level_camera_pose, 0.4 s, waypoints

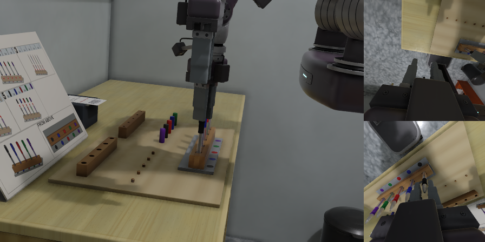R 66 233 968, 0 100 0, -54 0 -84, 19. L 42 113 755, 0 100 0, 17 0 99, 34. Base. Camera 369, 2 25 97, 100 -9 0
R517558492500600500446500416019 L510528439500600500517500599034 B500500500

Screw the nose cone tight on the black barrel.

R517558492500600500529500404019
